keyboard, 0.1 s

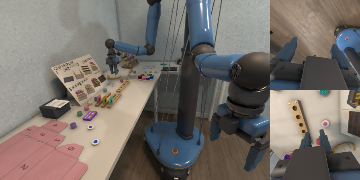R -193 343 1081, 0 100 1, -94 0 35, 26. L 239 327 277, 0 100 0, -34 0 94, 94. Base. Camera 473, -3 43 90, 100 7 0

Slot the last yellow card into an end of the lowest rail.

R> a3 f2 s24
